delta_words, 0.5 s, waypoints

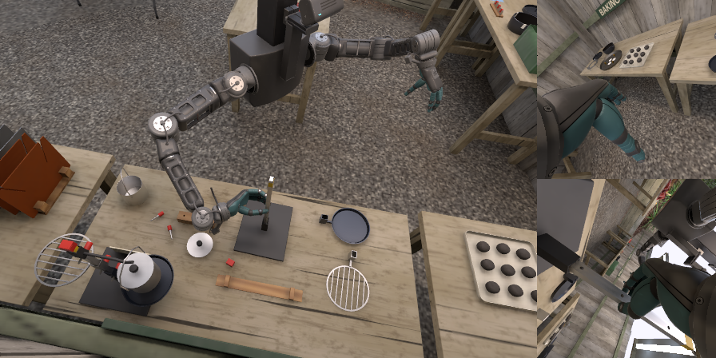R 49 867 434, 98 1 -20, 20 5 98, 14, tips 16 32 124, 21 61 125, 4 61 124, -13 60 121. L 671 736 875, 0 100 0, -64 0 77, 96, tips 15 12 123, 21 -106 124, 4 -106 125, -13 -107 122. Base. Camera 1063, 6 84 54, 100 -7 0

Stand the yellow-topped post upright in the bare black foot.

R right 0 tipaway 0 open 25t500485500i500515500m500514500r500513500 L right 0 B500500500
